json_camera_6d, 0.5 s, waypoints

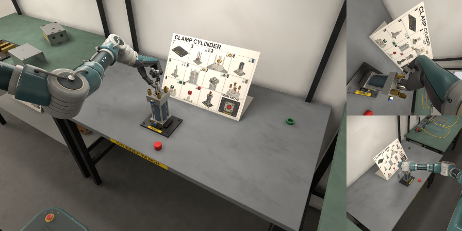R -70 -131 1002, 43 84 33, 65 -54 53, 1, tips 15 35 124, 16 58 126, 6 44 72, -10 40 63, -21 39 57. Base. Camera 771, -6 -74 -67
{"arm": {"position": [-0.070, -0.131, 1.002], "rotation": [-0.627, 0.009, 0.779, 0.652, -0.541, 0.532], "gripper": 0.001, "thumb": [0.015, 0.035, 0.124], "index": [0.016, 0.058, 0.126], "middle": [0.006, 0.044, 0.072], "ring": [-0.010, 0.040, 0.063], "little": [-0.021, 0.039, 0.057]}, "base": [0.000, 0.000, 0.000]}

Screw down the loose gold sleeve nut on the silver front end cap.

{"arm": {"position": [-0.070, -0.131, 1.001], "rotation": [-0.086, -0.206, 0.975, 0.990, -0.128, 0.060], "gripper": 0.000, "thumb": [0.016, 0.047, 0.121], "index": [0.018, 0.045, 0.121], "middle": [0.006, 0.044, 0.067], "ring": [-0.010, 0.040, 0.058], "little": [-0.021, 0.039, 0.054]}, "base": [0.000, 0.000, 0.000]}
